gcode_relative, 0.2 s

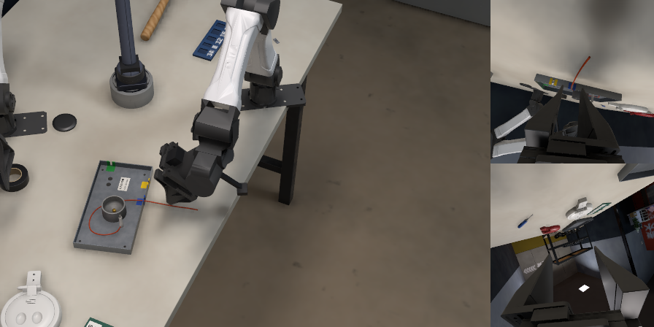R 351 -302 131, 91 8 -41, -3 99 14, 75. L 346 54 37, -25 -66 -71, 95 -30 -6, 31. Camera 1402 -29 1358, -64 14 -76, 18 98 3

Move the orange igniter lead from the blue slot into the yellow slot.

T2 G91 G1 X-1.1 Y-5.4 Z-4.7 A-0.1 B-1.2 C-0.8 S29.0
